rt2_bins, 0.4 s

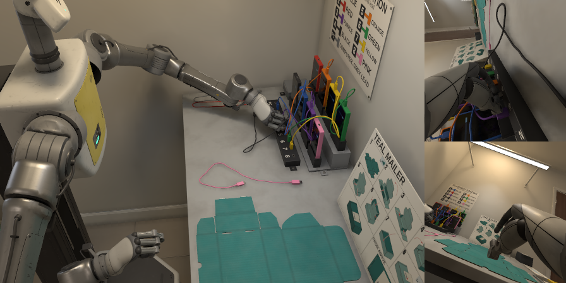R 275 -237 99, 84 31 -44, 47 -2 88, 9, tips 17 33 122, 18 68 124, 7 47 81, -11 44 71. L 734 301 44, 85 0 -53, -2 100 -3, 1, tips 18 -39 122, 20 -64 124, 7 -49 67, -12 -47 60. Base. Camera 398 -912 1025, 4 76 -65, 100 -8 -4

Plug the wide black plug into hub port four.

0 128 128 128 128 128 128 233 128 128 128 128 128 128 128 128 128 128 128 128 128 128 128 128 128 128 254 129 123 124 130 132 122 128 128 128 128 128 128 128 128 128
